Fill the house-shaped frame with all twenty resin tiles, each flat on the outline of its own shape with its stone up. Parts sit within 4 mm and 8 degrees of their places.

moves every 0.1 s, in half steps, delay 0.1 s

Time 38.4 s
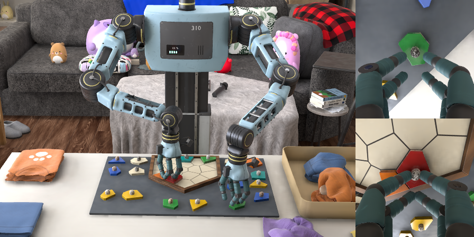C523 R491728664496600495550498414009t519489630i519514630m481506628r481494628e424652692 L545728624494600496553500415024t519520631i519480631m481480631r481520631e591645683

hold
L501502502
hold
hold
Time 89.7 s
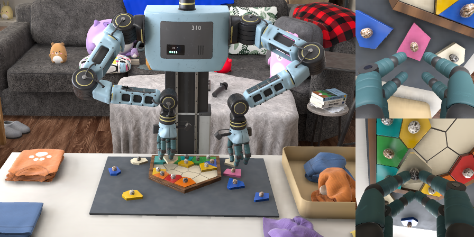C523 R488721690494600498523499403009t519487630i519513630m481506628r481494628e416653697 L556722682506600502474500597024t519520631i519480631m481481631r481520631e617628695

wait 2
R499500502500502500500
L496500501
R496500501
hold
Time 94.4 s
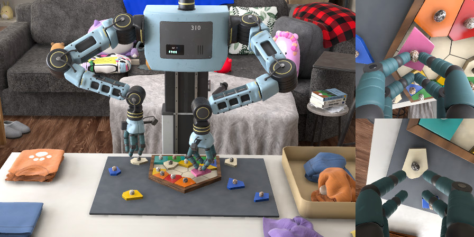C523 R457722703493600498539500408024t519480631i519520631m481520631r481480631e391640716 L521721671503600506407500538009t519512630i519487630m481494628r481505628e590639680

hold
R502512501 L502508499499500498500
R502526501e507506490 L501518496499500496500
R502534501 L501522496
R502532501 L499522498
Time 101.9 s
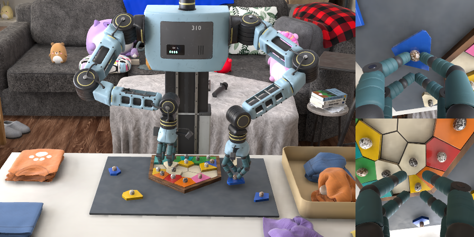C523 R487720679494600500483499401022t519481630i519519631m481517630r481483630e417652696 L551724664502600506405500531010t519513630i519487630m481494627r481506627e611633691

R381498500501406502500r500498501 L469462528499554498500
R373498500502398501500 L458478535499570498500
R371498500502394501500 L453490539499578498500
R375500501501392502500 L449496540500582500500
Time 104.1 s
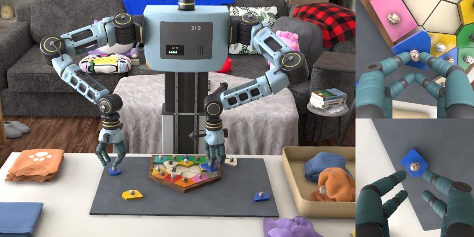C523 R438722679498600494595500470024t519480631i519520631m481520631r481480631e385629720 L534721677507600501478501598010t519513630i519487630m481494628r481506628e599633682

R501514502 L498508501500494500500
R502526501498500501500 L498516499499490498500
R502534501e509510483 L498522499499490498500
R502532501 L500520500
R501524502 L501520502
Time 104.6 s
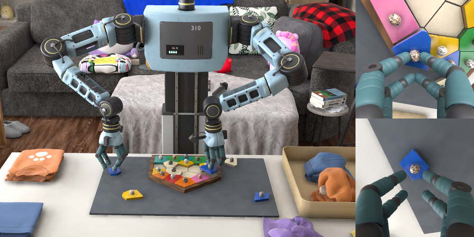C523 R438726679498600493595500470024t519480631i519520631m481520631r481480631e386630719 L533723677507600501474501597010t519513630i519487630m481494628r481506628e598634681

R501516504 L501520502
R501508504 L502518501500500500500
L502514501
hold
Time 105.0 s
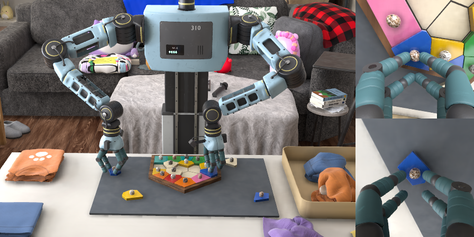C523 R438729679498600493595500470024t519480631i519520631m481520631r481480631e387631717 L533727677508600501473501596010t519513630i519487630m481494628r481506628e596636682

hold
hold
hold
R501500502t500506500i500496501m500496501r500505500 Lt500495498i500508497m500504498r500496498
R501502502 Lt500501500i500501500m500500501r500501500
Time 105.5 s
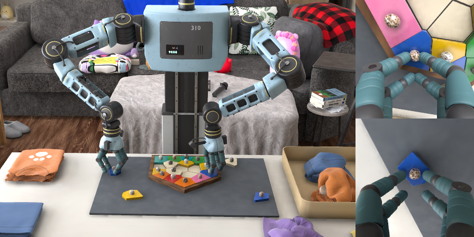C523 R438729679498600493595500470024t519480631i519520631m481520631r481480631e387631717 L533728677508600501473501596010t519513630i519487630m481494628r481506628e596637682

Rt500506500i500496500m500496500r500505500 Lt500502500i500498500m500498500r500502500
Rt500505500i500494500m500494500r500505500 Lt500504500i500496500m500496500r500504500
Rt500502499i500496499m500496499r500503499 Lt500504500i500496500m500496500r500504500
Rt500506497i500490496m500491496r500508496 L501496502t500503500m500495500r500504500
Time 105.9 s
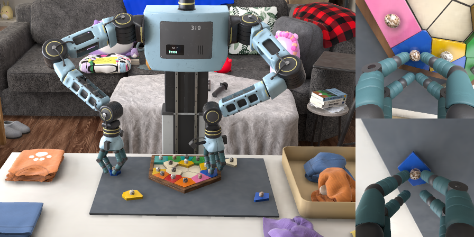C523 R438730679498600493595500470014t519486632i519516631m481515631r481485631e387631717 L533728677508600501473501596015t519516630i519484631m481492628r481509628e596637682

Rt500510495i500485493m500487494r500513494 L501478502i500498500m500493502r500506502
R501496502t500511495i500484493m500487494r500513494 L503458503t500501500i500498500m500492502r500507502
R501478502i500484493 L504450507500496500500m500493502r500507502
R504454501t500510496r500507497 L510456512500492500500r500505502
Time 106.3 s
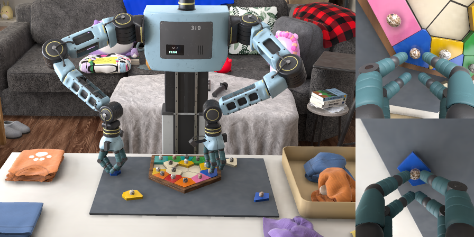C523 R438730679498600493595500470011t519487630i519514631m481506628r481494628e387631717 L533725677508600502473501596021t519519630i519481631m481485629r481514629e597635682

R515438502501496502500 L515472523500484500500m500497501
R530434504501492502500 L524486532500474500500t500501501r500502501
R559446503500484500500 L532494545500464500500
R588464503500476500500 L539498553500456500500
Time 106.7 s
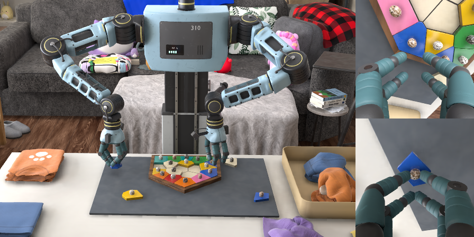C523 R440721679498600493596500472011t519487630i519514631m481506628r481494628e386628719 L535719680507600502465501594023t519520631i519480631m481481631r481519631e601633683

R622480504500468500500 L543500560501450502500
R643490504500464500500e573540399 L544500564501448502500
R656496506499460498500e592544394 L544500564502448501500
R659498508499458498500e605544398 L542500565502448499500
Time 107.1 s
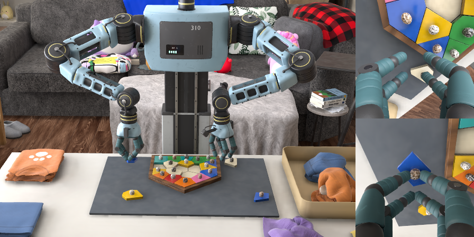C523 R458717679499600493599501488011t519487630i519514631m481506628r481494628e392633708 L542719689506600504441500581024t519520631i519480631m481481631r481520631e609634689

R659498509499458498500e618542407 L541500563502448499500
R657500510499458498500 L541500561500450500500
R645506510499462498500 L535502554500454500500
R626516509499468498500 L530504545500462500500
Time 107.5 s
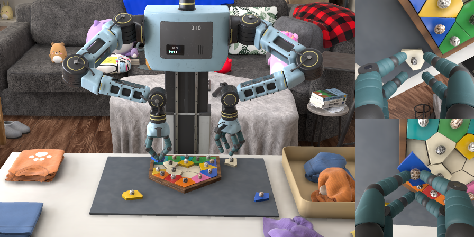C523 R485717680500600493599500512011t519487630i519514631m481506628r481494628e412640691 L549719700504600506420500560024t519520631i519480631m481481631r481520631e617634698

R594524508499476498500 L520512534500472500500
R562526505499484498500 L513518523500482500500
R532520503499490498500 L506516513
L502510508
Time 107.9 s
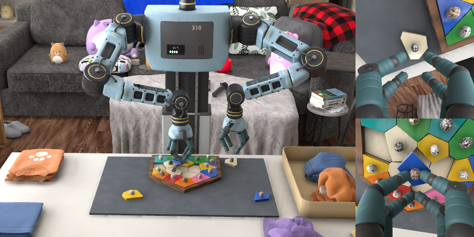C523 R503720681502600493596500528011t519487630i519514631m481506628r481494628e428645685 L553721706502600506410499544024t519520631i519480631m481481631r481520631e621635704

hold
hold
hold
hold
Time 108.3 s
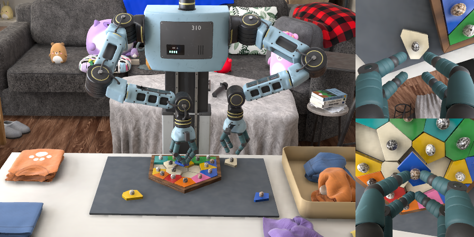C523 R505721681502600493595500530011t519487630i519514631m481506628r481494628e430646685 L554722706502600506409499542024t519520631i519480631m481481631r481520631e622635705

hold
L496498501
R496498501 L494498500
hold
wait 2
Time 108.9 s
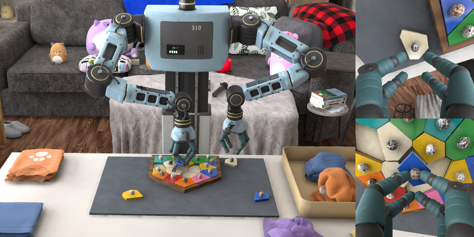C523 R504721681502600493595500530011t519487630i519514631m481506628r481494628e429646685 L553722706502600506409499542024t519520631i519480631m481481631r481520631e621635704

R499500502
hold
R497502503 L499502502
R497512503502502499500 L499514502499498498500
R494524502501504498500 L498528501
R494530502 L498534501
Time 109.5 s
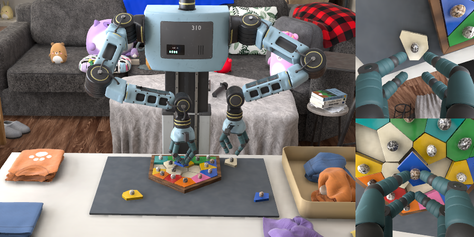C523 R504723681503600493596500529011t519487630i519514631m481506628r481494628e429646685 L553723706503600506409500542024t519520631i519480631m481481631r481520631e621636704

R497530503 L500534500
R497522503 L501526502
R495516504 L499516502
L499508502
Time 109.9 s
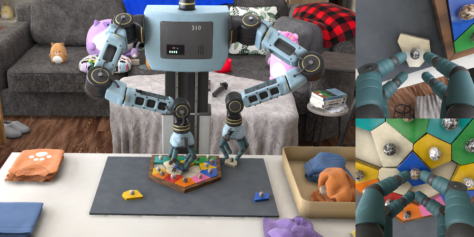C523 R504727681503600494596499528011t519487630i519514631m481506628r481494628e429648687 L553729706503600506409500541024t519520631i519480631m481481631r481520631e619638703

hold
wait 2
Rt500507498i500487495m500495498r500505498 Lt500494499i500504500m500504500r500495500
Rt500502499i500496498m500498499r500502499 L499502502
Rt500499500i500501500m500501500r500499500 Lt500494500i500504500m500505500r500495500
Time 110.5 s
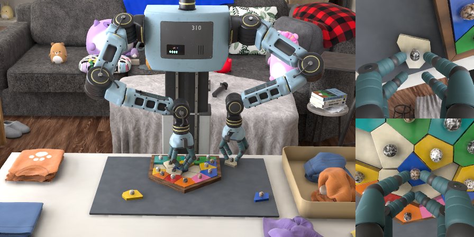C523 R503728681503600494596499528011t519487630i519514631m481506628r481494628e429648687 L553729706503600506409500541022t519519631i519481631m481481631r481519631e619639703

Rt500497500i500503500m500503500r500497500 Lt500496500i500504500m500505500r500495500
Rt500495500i500505500m500505500r500495500 Lt500496500i500504500m500505500r500496500
R499498502i500504500 Li500504500
R499478502t500496500 L500500500t500498499i500504499m500503499r500497499
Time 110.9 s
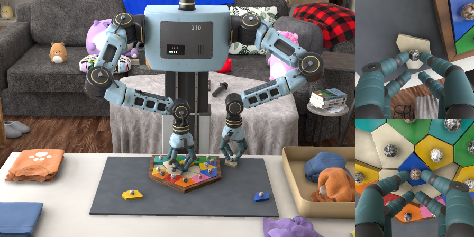C523 R503728682503600494596499528016t519485630i519517631m481509628r481491628e429648687 L553730706503600506409500541012t519513631i519485631m481487631r481513631e619639703

R498458501498502501500 L500496500t500494497i500510496m500508496r500491496
R491450492498506501500i500499500m500504501r500496501 L500478500t500490495i500515493m500513493r500486493
R480456481500514500500i500499500m500506502r500494502 L496456501i500515493
R457472461500526500500t500499500i500500501m500507502r500493502e465474500 L489438499t500490496i500516493m500509496r500491496
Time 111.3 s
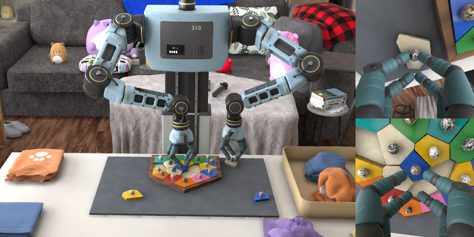C523 R503723681503600493596499527023t519481630i519520631m481512628r481488628e428647686 L553729706503600506409500541009t519512630i519486631m481493628r481506628e619639703

R434486440500540500500t500499501i500501500m500505502r500495502 L475434493500498500500
R413494417501554502500m500504501r500496501 L454446484500492500500
R398498403501564502500m500502501r500498501 L432462474500488500500e450510444
R388500397501568502500 L413478465499486498500
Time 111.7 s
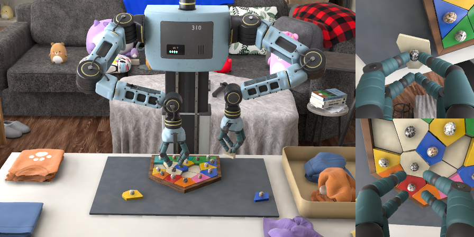C523 R494719672501600493600499507024t519480631i519520631m481519630r481482630e420643687 L550719705503600506408500540008t519511630i519487631m481494628r481506628e619636702

R383500395501570502500 L403490460499484498500
R384500397498572501500 L396496458500484500500
R387498400498572501500 L396500460500484500500
R398500409498566501500 L401506462498484501500
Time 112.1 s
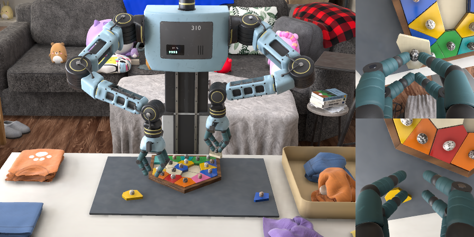C523 R475719654498600494594500467024t519480631i519520631m481520631r481480631e412640691 L535716698503600507405501532008t519511630i519487631m481494628r481506628e606640690

R412502422501556502500 L411516466499484502500
R434512440501542502500 L429524473499488502500
R457518461499528502500 L453526483499492502500
R478516481498516501500 L476518490
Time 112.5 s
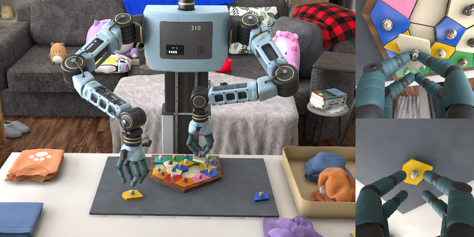C523 R459720640496600496577501437024t519480631i519520631m481520631r481480631e409639692 L519719692503600507403501523008t519511630i519487631m481494628r481506628e592646684

hold
L498502501
R501498502
hold
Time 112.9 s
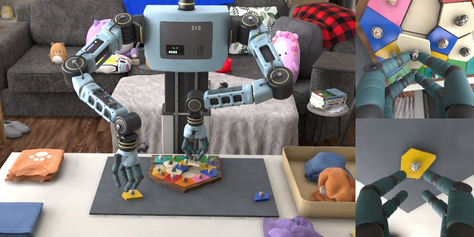C523 R456722637495600495573500431024t519480631i519520631m481520631r481480631e410640692 L516721690502600507402501522008t519511630i519487631m481494628r481506628e589647684

hold
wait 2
R505498503 L503500503
hold
L503500503
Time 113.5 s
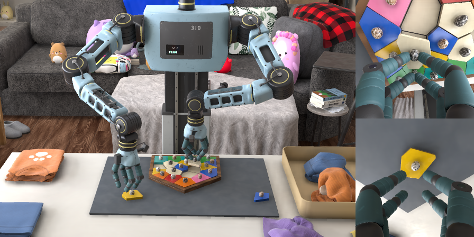C523 R456722637495600495573500431024t519480631i519520631m481520631r481480631e410640692 L516721690502600506402501522008t519511630i519487631m481494628r481506628e589647684

hold
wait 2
R501512502 L500512500499496498500
R501524502e511506495 L498526499499494498500
R501534502e513508494 L498534499
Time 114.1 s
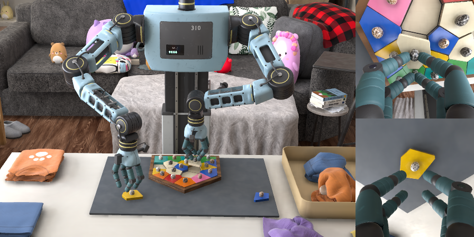C523 R456723637495600495573500431024t519480631i519520631m481520631r481480631e410640692 L516721690502600506402501521008t519511630i519487631m481494628r481506628e589647684

R501532502 L498532501499498498500
R501524502 L501524504
R501516502 L502516508
hold
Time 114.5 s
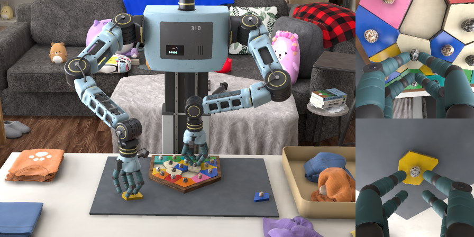C523 R456728637495600495573500431024t519480631i519520631m481520631r481480631e412642692 L516727690503600507402502519008t519511630i519487631m481494628r481506628e587650684

Lt500491497i500516493
hold
hold
R501500502t500505500i500496500m500495500r500504500 Lt500496498i500508497m500504498r500496498
R501502502 Lt500500499i500501500m500499500r500499500
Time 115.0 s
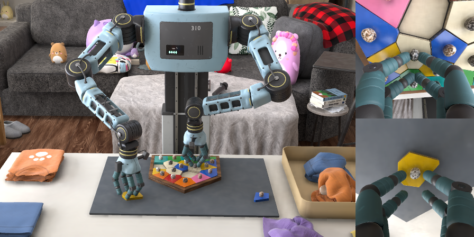C523 R456729637495600495573500431024t519480631i519520631m481520631r481480631e412642692 L516728691503600506402502519008t519511630i519487631m481494628r481506628e587650685

Rt500505500i500496500r500504500 Lt500502500i500498500m500498500r500502500
Rt500505500i500496500m500495500r500504500 Lt500504500i500496500m500496500r500504500
Rt500504500i500496500m500495500r500504500 Lt500506501i500493500m500492501r500509501
Ri500496500r500504500 L501496502t500508501m500491502r500510502
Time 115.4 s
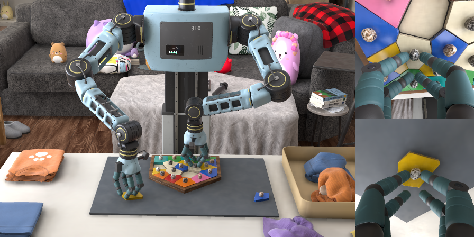C523 R456730637495600495573500431013t519486631i519516631m481514631r481485631e413642692 L516728691503600506402502519014t519514630i519484631m481491628r481508629e587650685

Rt500503499i500496499m500497499r500503499 L501478502t500508501i500497500m500492502r500509502
R502496501t500507497i500490496m500492496r500508496 L502458499m500494501r500506501
R501478502t500511495i500484493m500487494r500513494 L508450493500498500500t500501500m500496501r500504501
R503454503498498501500m500488494 L519454486500496500500t500498500
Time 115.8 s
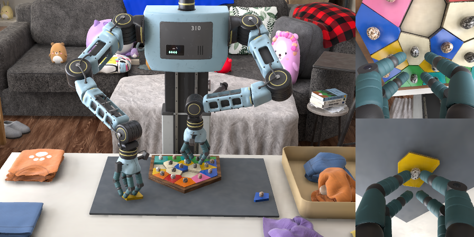C523 R456730637495600495573500431011t519488631i519515631m481508629r481491629e413642692 L516724690503600506402502519027t519523631i519480631m481482630r481518630e588649684

R511438509498496501500t500511496i500484493m500491496r500509496 L537470470500492500500
R523434516500492500500t500507498i500489496m500496499r500504499 L557486454500488500500
R546446530500484500500t500508497i500487495m500495498r500505498 L580496433501484502500
R571462544500476500500t500509496i500485494m500493497r500507497 L597498417501480502500
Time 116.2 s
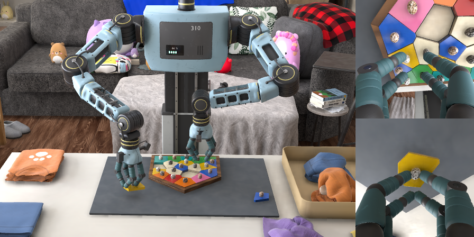C523 R459720639495600494575500434010t519488631i519514631m481506628r481493628e410639692 L523719685503600507401502514025t519520631i519480631m481481631r481519631e594645684

R596478557500468500500t500510496i500484493m500491496r500509496 L608500408501478502500
R612490569502462499500 L613500402500476500500
R623496576502458499500t500508497i500486494m500494497r500506497e554512472 L614500400500476500500
R626500580502458499500t500505498i500491496m500499499r500501499 L614498400498476501500
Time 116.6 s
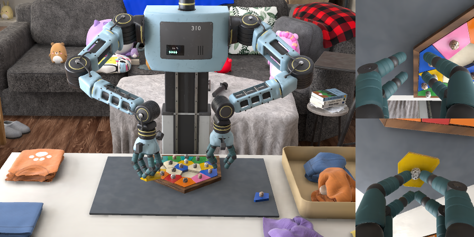C523 R475716648496600494586500449009t518489631i519514631m481505628r481493628e412639690 L540719669501600508400501501024t519520631i519480631m481480631r481519631e606639689

R626500580500458500500i500492497r500501500 L613498402498476501500
R624500580500458500500t500504499m500500499r500501500 L610498405498476501500
R614506575499460498500r500501500 L598500415498480501500
R600514564501466498500m500499500 L583504428498484501500
